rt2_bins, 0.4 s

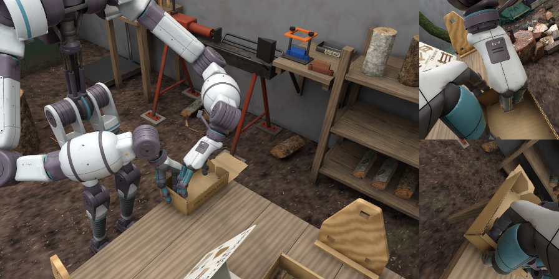R 560 -84 834, 29 -32 -90, 4 95 -32, 5, tips 22 49 152, 29 76 153, 6 74 152. L 603 -10 887, -5 -7 -100, -7 100 -6, 110, tips 21 7 153, 30 -124 155, 6 -123 154. Base. Camera 1210 -672 1772, -50 61 -62, 77 64 1

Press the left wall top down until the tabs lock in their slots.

0 128 128 126 128 128 128 255 128 125 129 128 130 129 128 130 129 127 131 108 128 128 128 18 128 128 128 128 128 128 128 128 128 128 128 128
